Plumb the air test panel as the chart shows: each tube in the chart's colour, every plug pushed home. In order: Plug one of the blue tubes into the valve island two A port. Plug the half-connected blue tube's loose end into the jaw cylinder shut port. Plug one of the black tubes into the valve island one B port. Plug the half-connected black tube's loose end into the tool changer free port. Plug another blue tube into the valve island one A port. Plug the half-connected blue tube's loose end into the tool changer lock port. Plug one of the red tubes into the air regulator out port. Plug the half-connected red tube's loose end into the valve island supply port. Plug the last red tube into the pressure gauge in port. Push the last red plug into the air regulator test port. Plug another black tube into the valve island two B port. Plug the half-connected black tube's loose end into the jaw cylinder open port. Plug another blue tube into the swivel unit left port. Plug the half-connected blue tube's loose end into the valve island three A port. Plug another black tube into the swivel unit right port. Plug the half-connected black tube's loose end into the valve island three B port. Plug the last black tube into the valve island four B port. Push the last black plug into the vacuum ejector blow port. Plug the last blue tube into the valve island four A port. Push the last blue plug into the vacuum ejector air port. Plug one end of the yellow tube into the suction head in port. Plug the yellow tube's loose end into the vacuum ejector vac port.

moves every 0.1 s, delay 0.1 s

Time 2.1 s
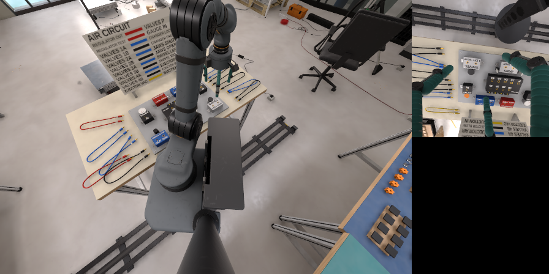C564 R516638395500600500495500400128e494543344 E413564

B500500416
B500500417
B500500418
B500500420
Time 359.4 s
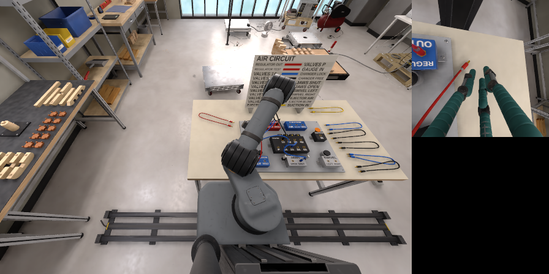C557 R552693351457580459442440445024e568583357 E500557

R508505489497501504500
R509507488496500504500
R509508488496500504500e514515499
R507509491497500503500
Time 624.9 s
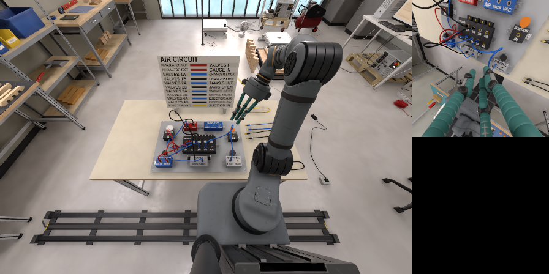C557 R539634364460588474540542582024e562545329 E500557

R515504492512488506500
R515505492512488506500
R515505491513488506500
R515504491513488506500
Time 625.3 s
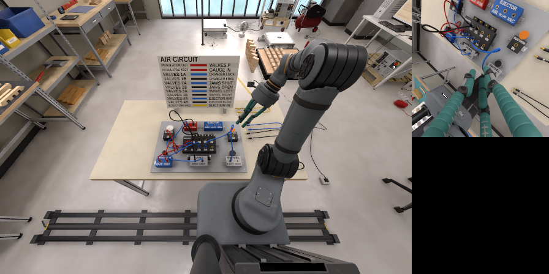C557 R546636360456588483520528594024e568543322 E500557

R516504492512488506500
R515505492512488507500
R515505492512488507500
R516505491512488506500
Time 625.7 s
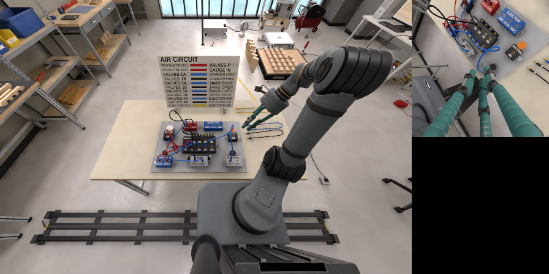C557 R552638356450586491500511599024e574542316 E500557

R516504491512488506500
R515505491512488506500
R515505491513488506500
R515505491513488506500
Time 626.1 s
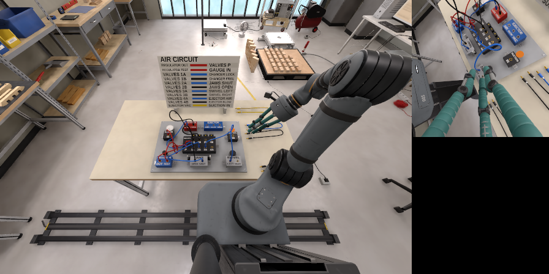C557 R560640352442581498480489597024e584543313 E500557

R515504491512488506500
R515505492512488506500
R516505492512488506500
R516505491512488506500
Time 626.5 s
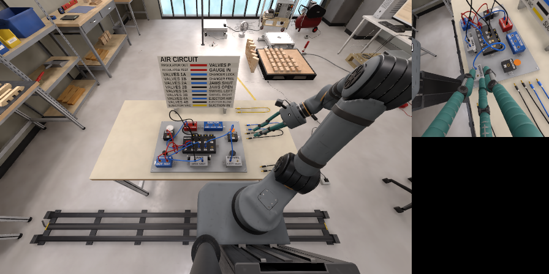C557 R566642349435576501467471590024e591545312 E500557

R516505491513488506500
R515505491513488506500
R515505491512488506500
R515506491512488506500
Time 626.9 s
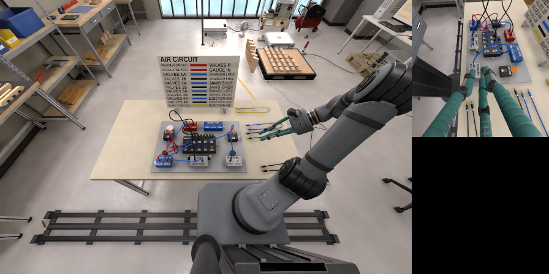C557 R573644345427568502454449573024e604550313 E500557

R516506492513489506500
R516505491513489506500
R516505491512488506500
R515506491512488506500
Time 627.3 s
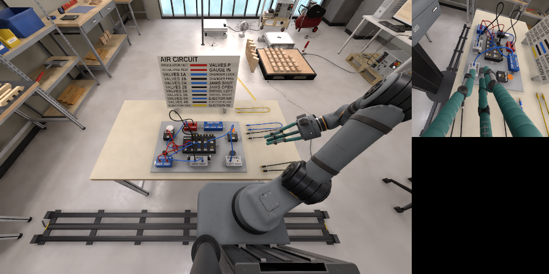C557 R580646341420561501449432553024e614557313 E500557

R515506492512488506500
R516506492512488506500
R516506491512488506500
R515506491513488506500
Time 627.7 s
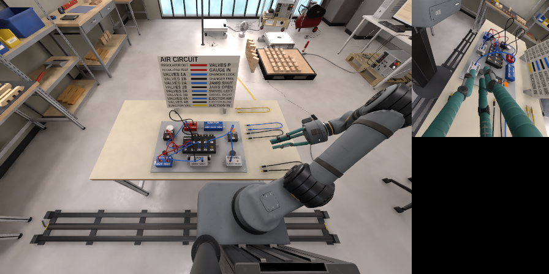C557 R586649337416554497448421532024e621563314 E500557

R515506492513488506500
R515507492512489506500
R513511493510490505500
R511519494508492504500
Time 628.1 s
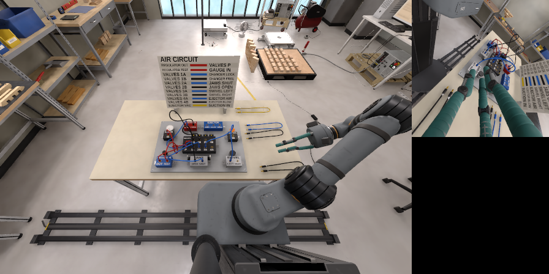C557 R593651334412547491453412507024e628573315 E500557

R508528496506494503500
R504537497504496502500
R501543499
R500547500
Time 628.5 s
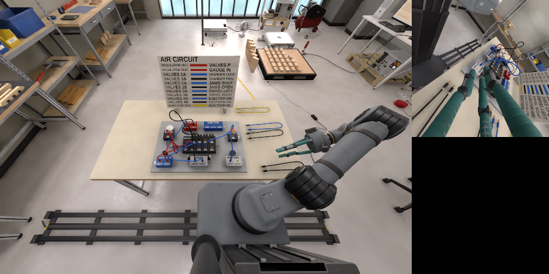C557 R597663332410542487458409494024e634586318 E500557

R500547500
R500544500
R501540500
R501533500
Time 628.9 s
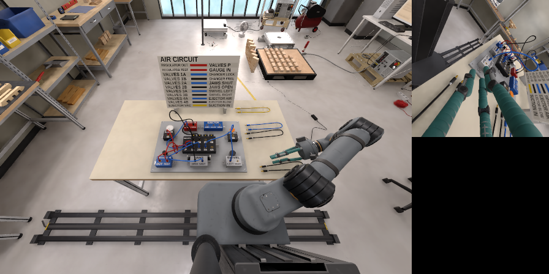C557 R597685331410542486459409494024e638607322 E500557

R500526501
R500518501
R501510500
R501505500
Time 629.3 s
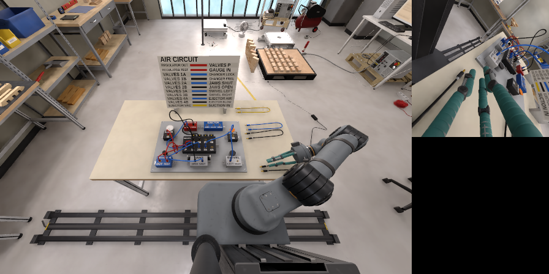C557 R597695332410542487458409494024e638615322 E500557

hold
R500500500
hold
hold
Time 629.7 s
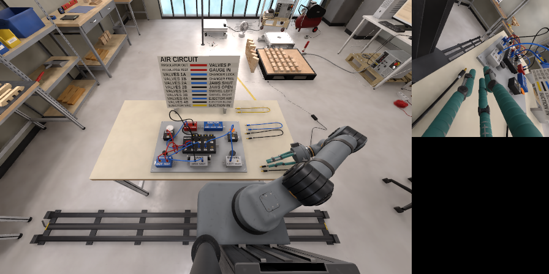C557 R597696332411543487457410494024e638615322 E500557

R500502498
R501504495500501501500
R501507490500502502500
R502510486500502502500
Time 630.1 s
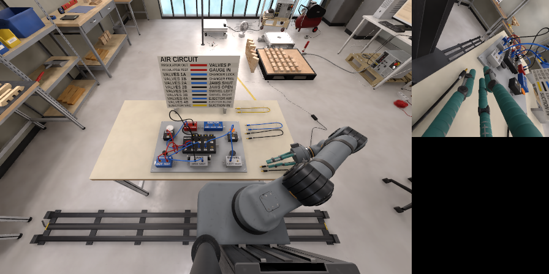C557 R597697331410543487458410494024e638615321 E500557

R502513486500502502500
R501514489500501502500
R500515493500501501500
R500515496
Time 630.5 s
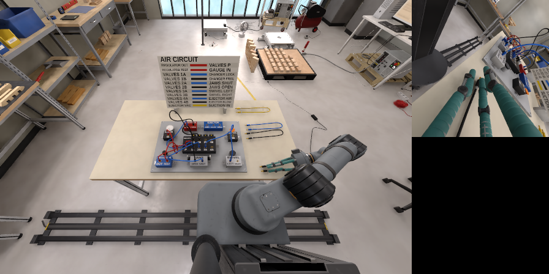C557 R598702325409539490461408495024e640622316 E500557

R500513498
R500510500
R500506501
R501504501
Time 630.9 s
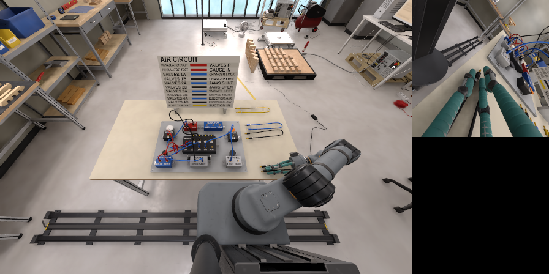C557 R598708324408539490461408496024e639629315 E500557

hold
R500502501
R500502502
R500502502500500499476
hold
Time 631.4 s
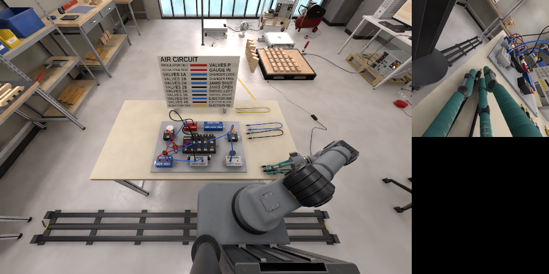C557 R598708324408539490461408496024e639629315 E500557

hold
hold
hold
hold
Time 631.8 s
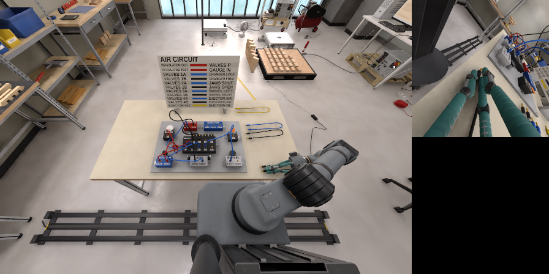C557 R598708325409540490461408496016e639629315 E500557

hold
hold
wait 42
R500499500
R500496500
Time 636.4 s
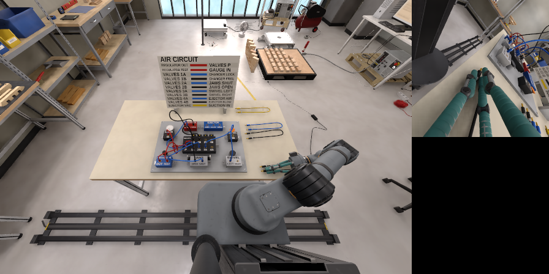C557 R598708325409540490460408496015e639629315 E500557

R500490500
R501483500
R500478500
R500476500
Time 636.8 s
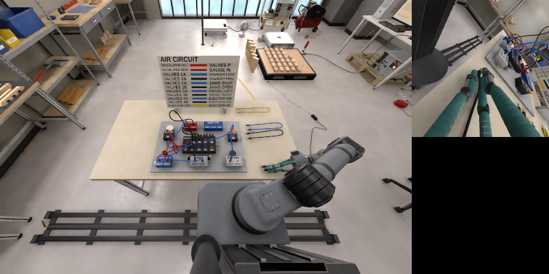C557 R598703325409540491460408496015e640624316 E500557

R500479499
R500485499
R499492500
hold
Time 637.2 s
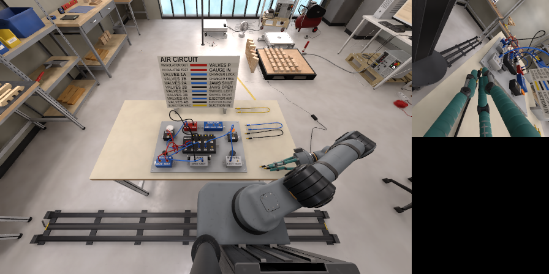C557 R598695325409540490460408496015e641614316 E500557

R500499500
hold
hold
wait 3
R500495500
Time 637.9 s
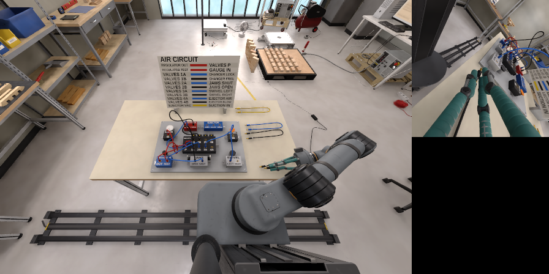C557 R598695325409540490461408496015e641614316 E500557

R500489500
R500480500
R500471500
R500462500
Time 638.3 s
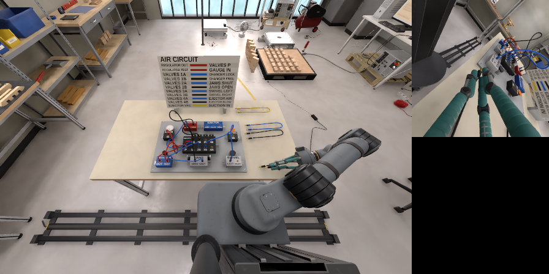C557 R598688325409540491460409496015e641605316 E500557

R499457500e495466493
R499456500e494468493
R500456499
R500460500
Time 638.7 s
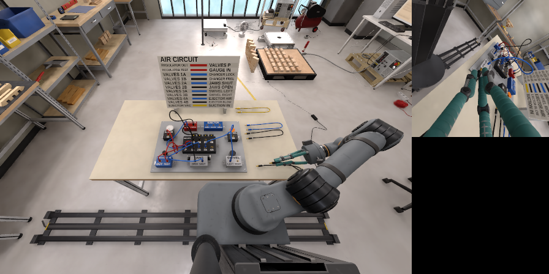C557 R598673325409541490459409496015e639593314 E500557

R499467501
R499477500
R500486500
R500493501
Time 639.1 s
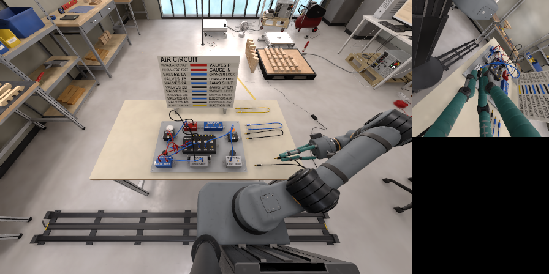C557 R598657325409540490460409496015e636580311 E500557

hold
R500500500
hold
hold
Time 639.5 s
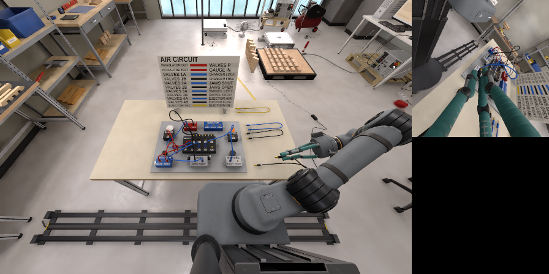C557 R598656325409540490461408496015e635580311 E500557

hold
B500497500
B500488500
B500476500
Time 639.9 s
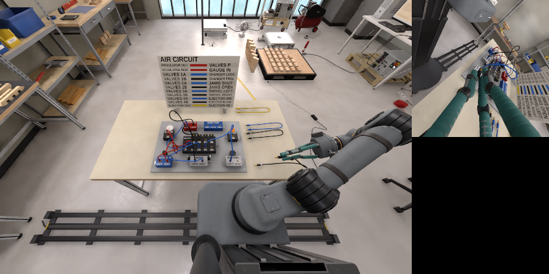C557 R598656325409540490460408496015e636580311 E500557

B500464501
R503501500500500501500 B500455501
B500447501
R501500500 B500440501
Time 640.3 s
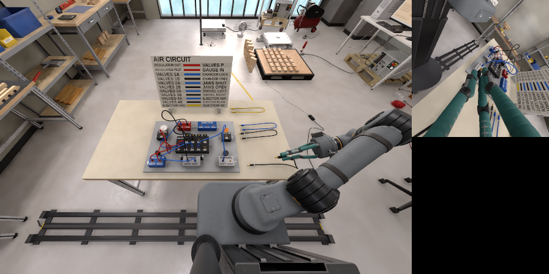C557 R598656325409540490461408496015e636581311 E500557

B500436501
B500435501
B500436501
B500439501
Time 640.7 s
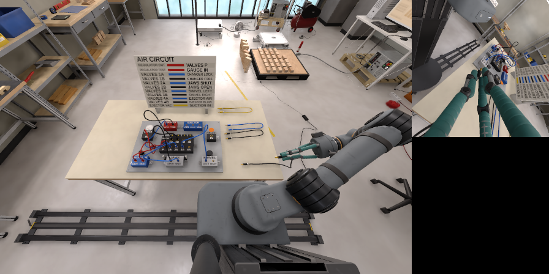C557 R598656325409539490461408496015e635581311 E500557

B499444500
B499451500
B500460501
B500471501
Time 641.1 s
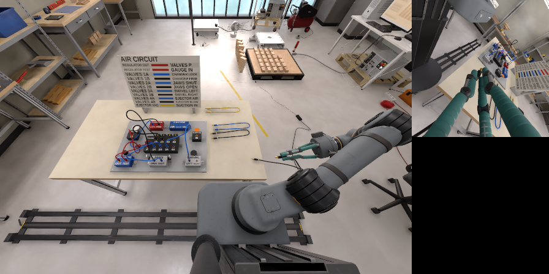C557 R597656325408539490461408496015e637581312 E500557

B500483500
B500493500
hold
hold
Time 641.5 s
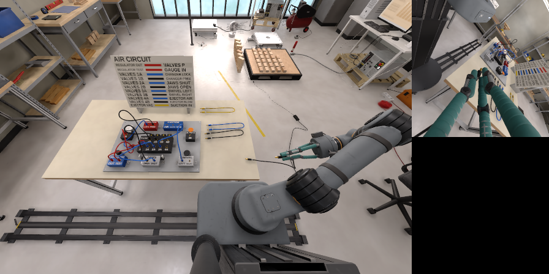C557 R598656325408539490461408496015e635581311 E500557

hold
hold
hold
hold
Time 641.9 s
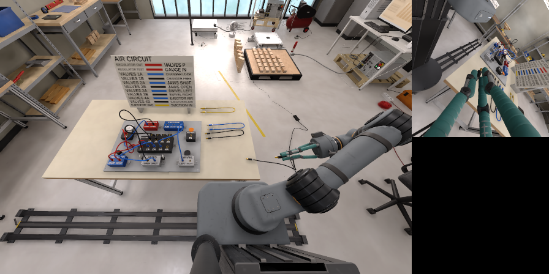C557 R598656325409539490461408496015e636581311 E500557

hold
hold
R498500500500498500500
R494499501501496499500
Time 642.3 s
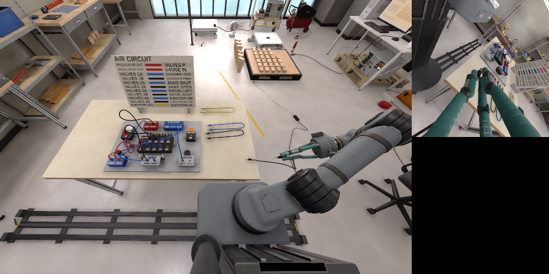C557 R598656325409539490461408496015e635581312 E500557

R488499502502492498500
R484498503502488497500
R480498503502485496500
R478498503503484496500
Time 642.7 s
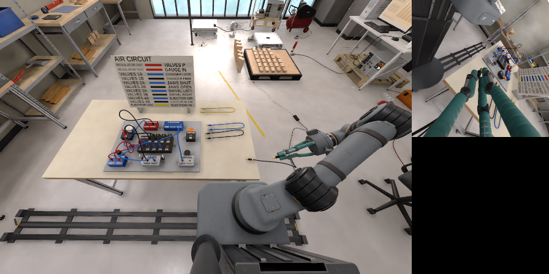C557 R592656325412543479459410488015e628577319 E500557

R476497504503483496500
R476497504503482496500
R476498503503482496500
R476498503503483496500
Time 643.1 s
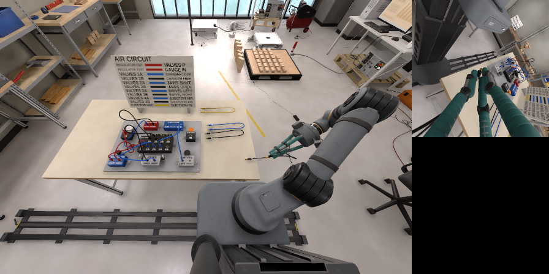C557 R582655327423550459458413473015e615571329 E500557

R476497503503483496500
R475497503503482496500
R475497503503482496500
R476498503503483496500
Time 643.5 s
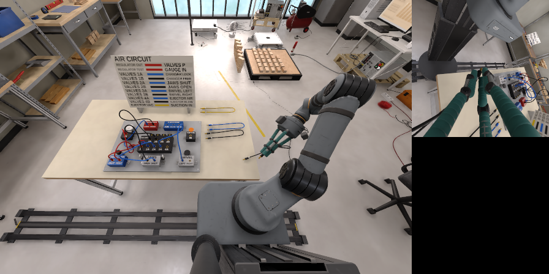C557 R572654328438555445462417460015e603567335 E500557

R476498502504483496500
R476497502504483496500
R475497503504484496500
R473498503505485496500
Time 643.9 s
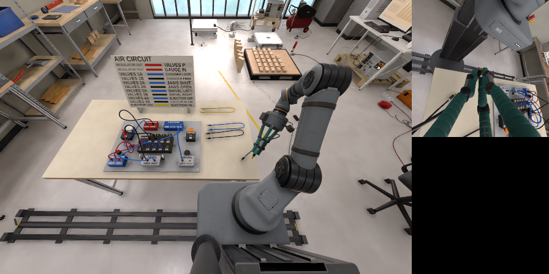C557 R562653329458562434469422446015e586562340 E500557

R470499502508487496500
R468499501511490496500
R465500501514494496500
R463501502516496496500
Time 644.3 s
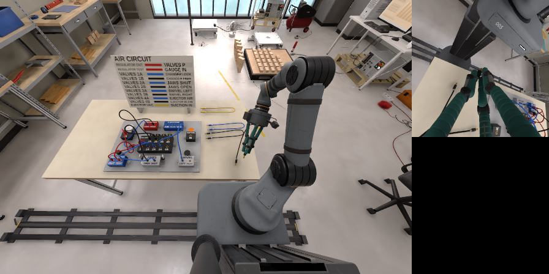C557 R549652330476572435476431432015e570556337 E500557

R462501502517497496500e479482467
R461501502517497497500
R461501502518497497500
R461501502518497497500
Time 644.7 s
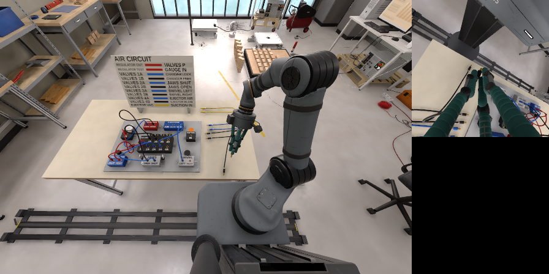C557 R530653331485589457478454414015e557546322 E500557

R461502502518497497500
R462502502517497497500
R462502502517497496500
R462502502518497496500
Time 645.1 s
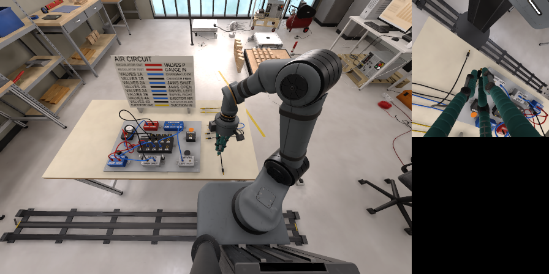C557 R515654331491597478480477405015e551543314 E500557

R461503503518496497500
R461503502517496497500
R461503502517497497500
R461503502518497497500
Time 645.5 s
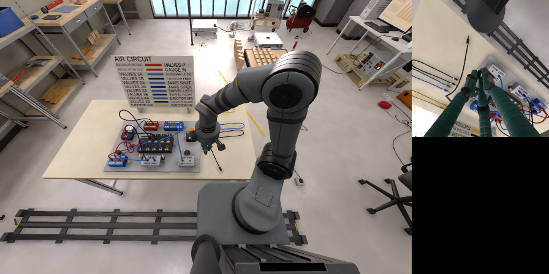C557 R499655332498600504485504401015e540542310 E500557

R462504502518497497500
R464506502517497497500
R470512502514498497500
R477520502511498498500
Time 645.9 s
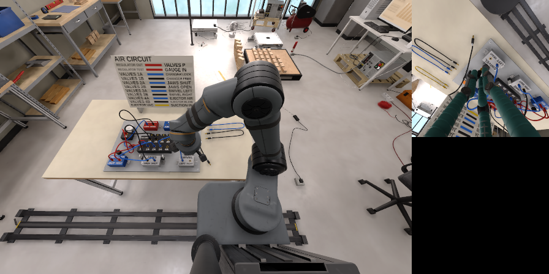C557 R482657332502596529491529405014e523546306 E500557

R487529502507499500500
R495535501504500500500e478524495
R500537501
R502536501
